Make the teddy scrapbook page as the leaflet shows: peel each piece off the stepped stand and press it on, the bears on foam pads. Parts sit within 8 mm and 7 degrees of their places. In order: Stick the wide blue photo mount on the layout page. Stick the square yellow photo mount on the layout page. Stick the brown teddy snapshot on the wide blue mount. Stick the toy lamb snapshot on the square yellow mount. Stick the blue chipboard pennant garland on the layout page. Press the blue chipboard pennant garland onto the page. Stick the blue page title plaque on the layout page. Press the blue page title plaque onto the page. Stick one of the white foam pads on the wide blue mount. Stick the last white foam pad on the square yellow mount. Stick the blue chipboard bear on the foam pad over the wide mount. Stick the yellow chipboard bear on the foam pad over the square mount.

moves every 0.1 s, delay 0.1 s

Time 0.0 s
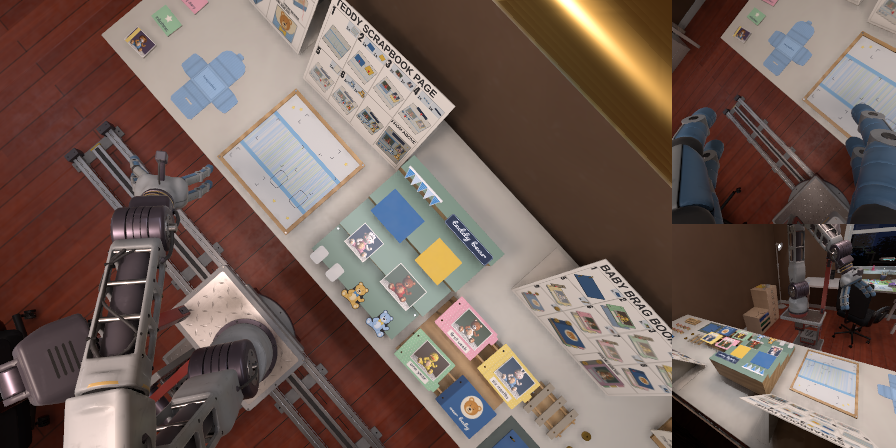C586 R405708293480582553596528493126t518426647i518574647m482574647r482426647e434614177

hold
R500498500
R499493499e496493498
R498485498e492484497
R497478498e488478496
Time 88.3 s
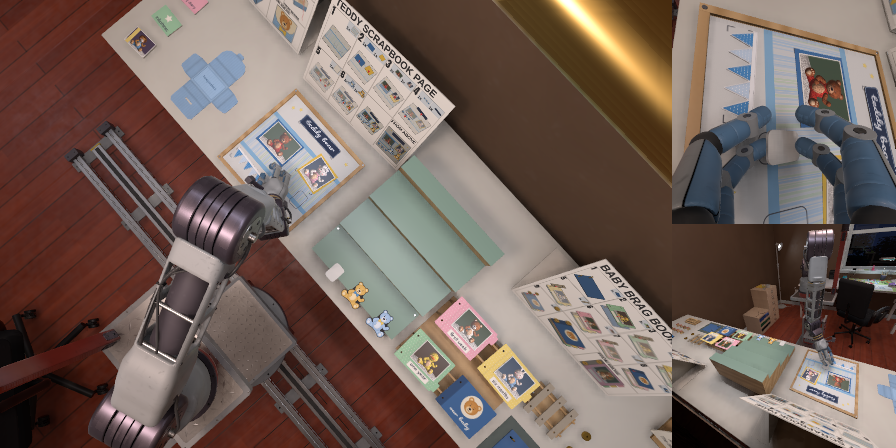C586 R445792308484577562573467560022t518481647i518519647m482519647r482478647e451650263

R503505502487500516500
R503505503487500515500r500501500
R504505503487500515500r500502500
R503504502489499512500
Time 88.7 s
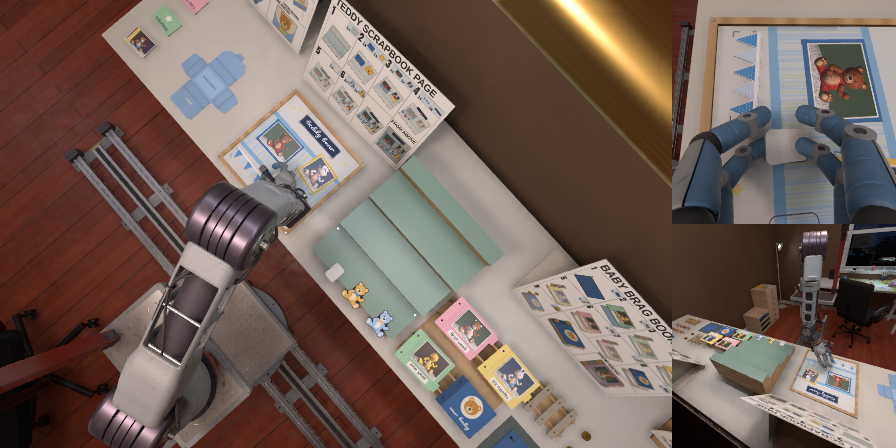C586 R447794309465582545578499563023t518481647i518519647m482519646r482477647e457652260

R501504500494500507500r500503500
hold
R498503498499500501500m500502501
hold
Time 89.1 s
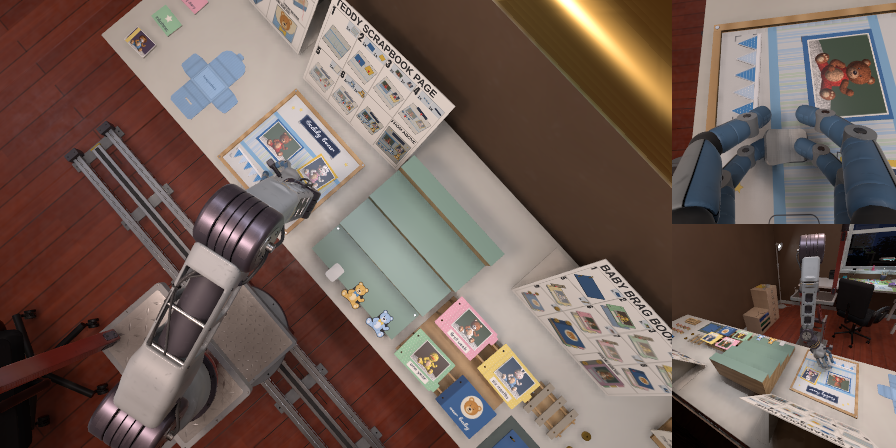C586 R447794310460582542577506563023t518481647i518519647m482518646r482480647e458653260

Rm500502502r500501500
Rm500503502
Rt500485500r500490500
Rr500491500
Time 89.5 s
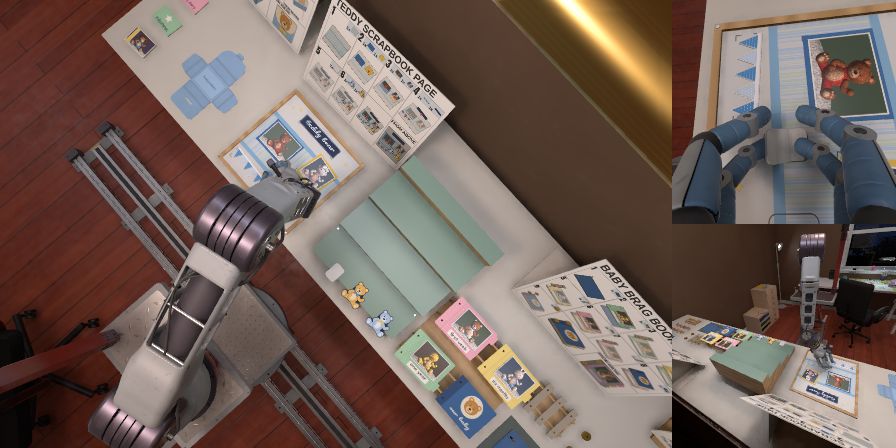C586 R447794310460582541577506563026t518478647i518519647m482518646r482479647e458653260

Rt500486500r500490500
Rr500490500
hold
hold
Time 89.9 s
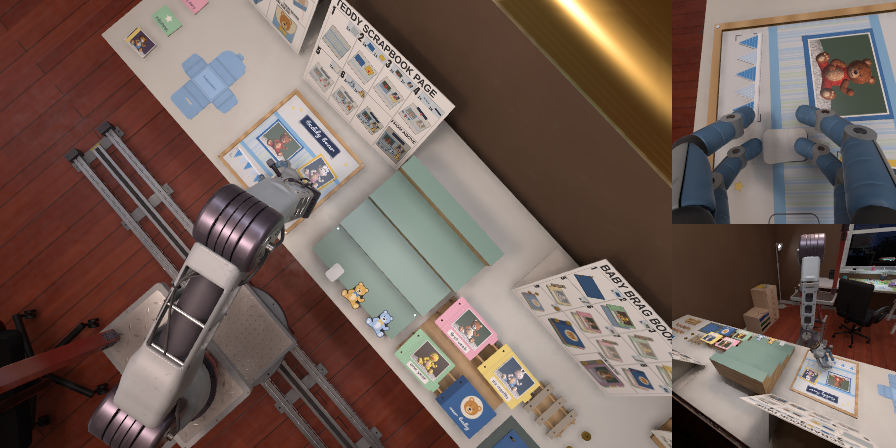C586 R447794310460582541577506563039t518464647i518519647m482518646r482466647e458653260

hold
hold
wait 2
R497499498
R495495496499500502500
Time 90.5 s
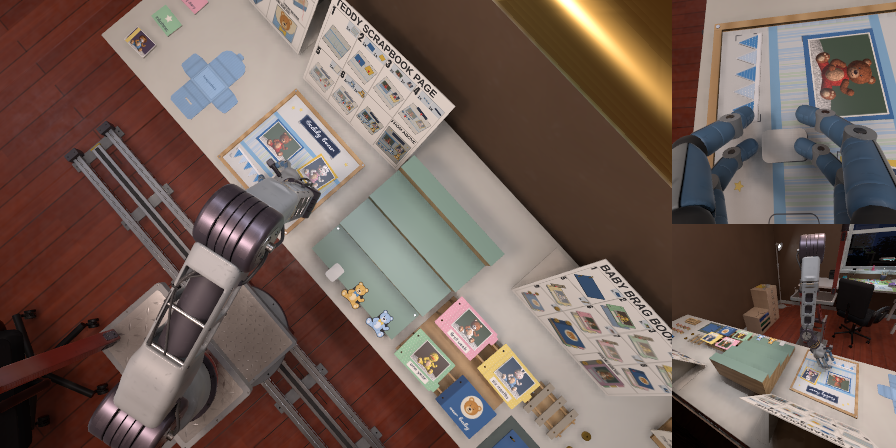C586 R447794309460582541577506563039t518464647i518519647m482519647r482464647e458652260

R488495490
R483499486
R487505489
R495510495
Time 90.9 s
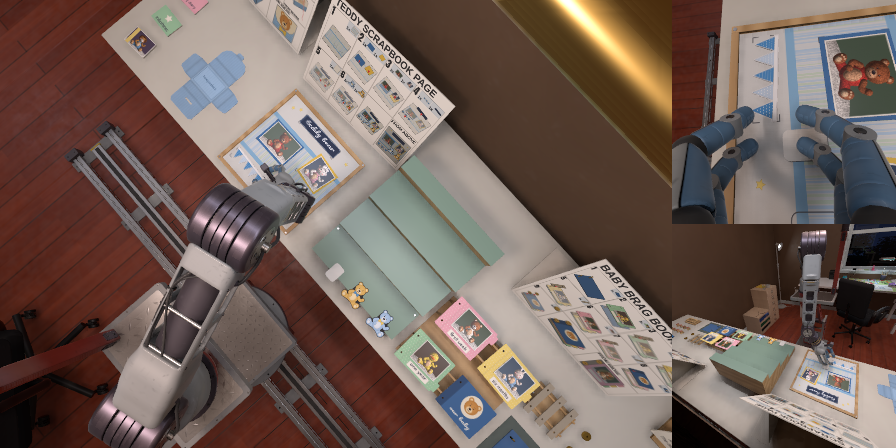C586 R442793305459582540577508563039t518464647i518519647m482521648r482464647e457651260

R499509499
R498510498
hold
R498506497m500502502
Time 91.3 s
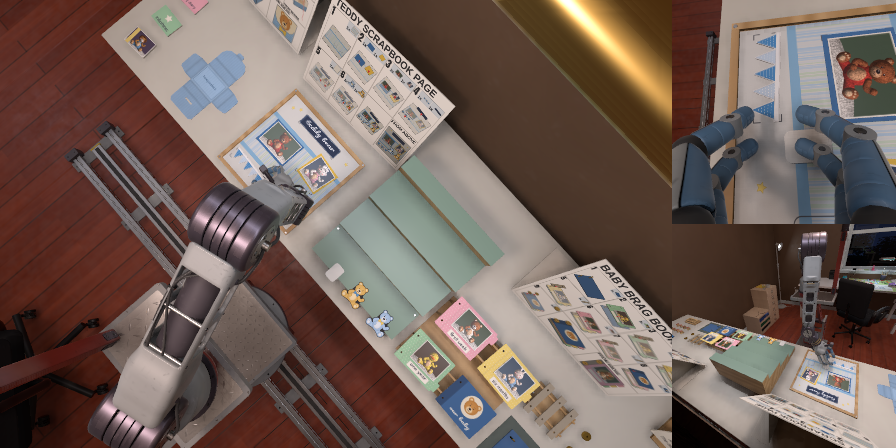C586 R442794306459582541577506563039t518464647i518519647m482519645r482464647e456652261

R497494496501500498500
R496482496504500495500
R497482498504500495500
R500492500
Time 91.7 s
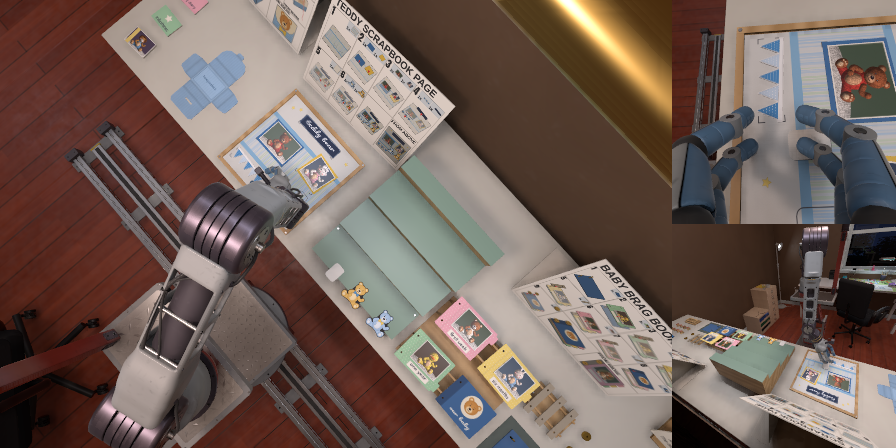C586 R441789304464582544577500564039t518464647i518519647m482521647r482464647e454646259

hold
R500499500
R500499498501500500500t500503500m500498500r500502500
R503498486504500497500t500506500r500505500
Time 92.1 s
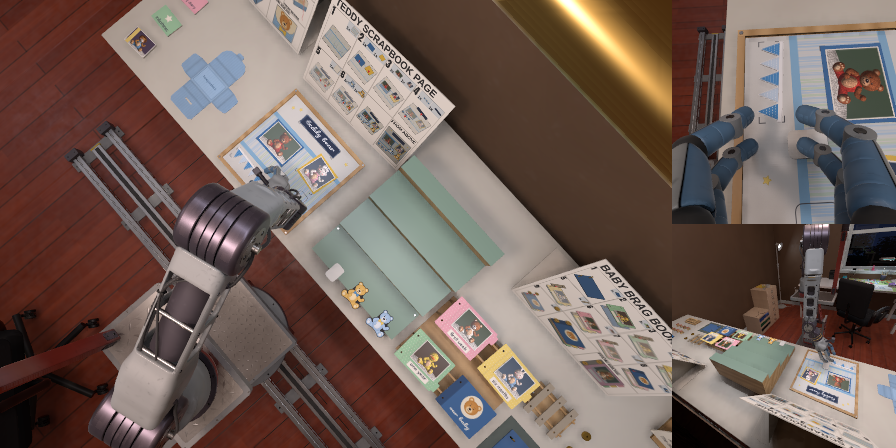C586 R441789304464582544577499564039t518464647i518519647m482521647r482464647e454645259

R506497471507500493500t500509500r500509500
R509495458509500490500t500510500r500511500
R510495451510500488500t500511500r500512500
R511496448511499486500t500506500r500505500
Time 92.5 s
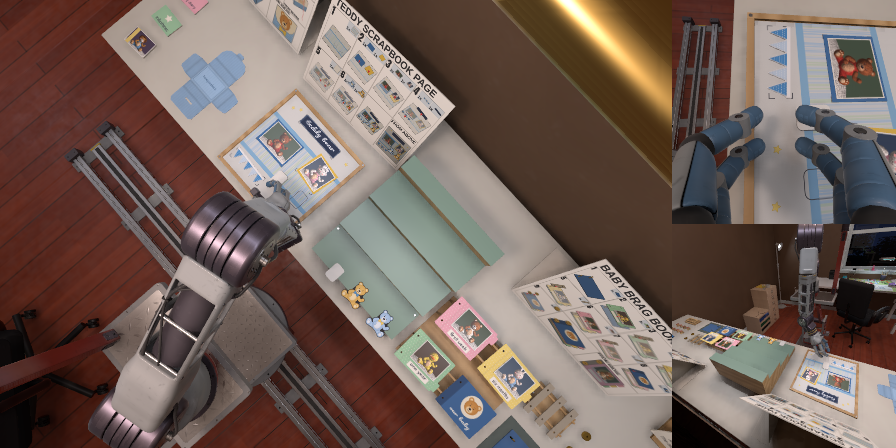C586 R444787291473581552576485563029t518474647i518519647m482519647r482474647e458643255

R511496448511499486500t500505500r500505500
R514497449512499486500
R515498450512499486500
R518500451512499486500
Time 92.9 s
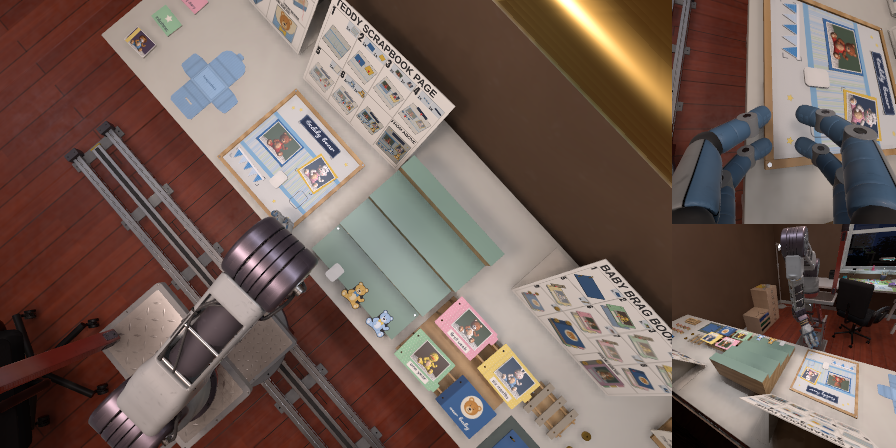C586 R449786269488575565570460559023t518481647i518519647m482519647r482480647e471646246

R520501452512499486500
R524503454512500486500
R526505456512500487500
R530507459512499487500
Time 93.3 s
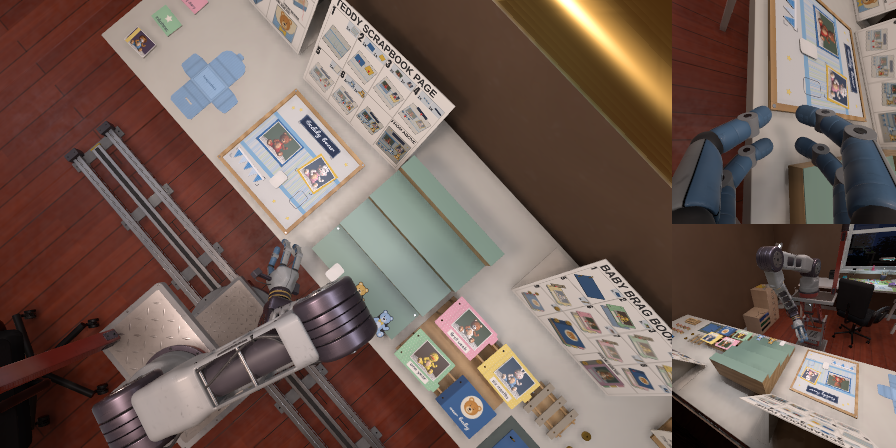C586 R460786247503563578557435550022t518481647i518519647m482519647r482480647e500665215

R532507461512499487500
R534508464511499487500
R534509469511499488500
R533509480509500491500
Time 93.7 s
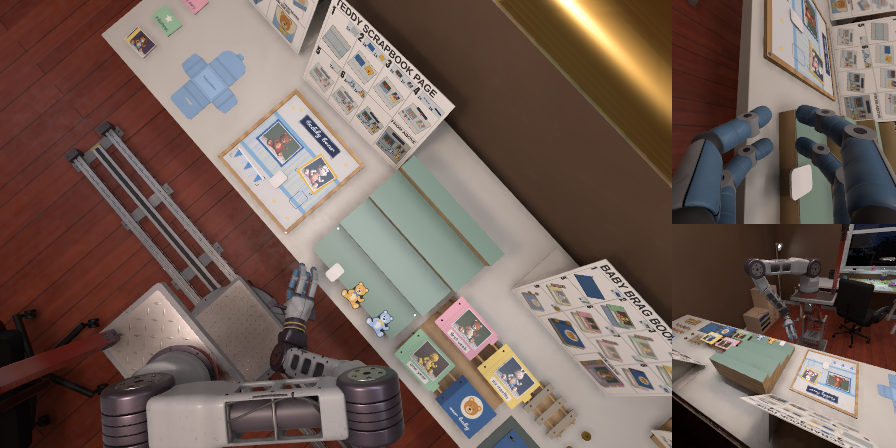C586 R474789232512547587542418539022t518481647i518519647m482519647r482480647e510676178

R529508491506500494500
R523506502503500496500
R516504507
R508502507
